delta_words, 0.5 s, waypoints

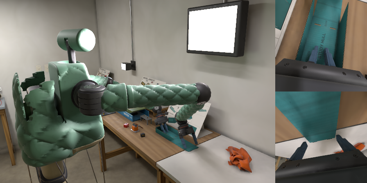R 354 801 1370, 27 85 -45, 85 0 52, 98. L 204 815 1618, 30 82 -49, -85 0 -52, 21. Base. Camera 832, -1 27 96, 100 4 0

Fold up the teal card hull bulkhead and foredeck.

R left 2 away 2 tipnear 2 tipright 2 close 5 L left 1 down 5 near 2 tipaway 0 B500500500
